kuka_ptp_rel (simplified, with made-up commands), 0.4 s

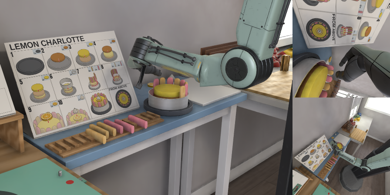R joints 58 3 90 -61 -53 1, 195 -554 129, -73 -48 -49, 51 -86 7, 10, tips 19 35 149, 21 77 150, 8 52 88, -13 49 79. Torso joints 777. Base. Camera 589 749 486, -26 -91 -32, -96 27 2

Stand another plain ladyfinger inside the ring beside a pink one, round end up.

PTP_REL {A1 -2.14, A2 3.78, A3 4.37, A4 23.42, A5 -14.22, A6 -26.33}
GRIP(9.4)
SET_middle({middle_x 0.0, middle_y -0.2, middle_z 1.0})
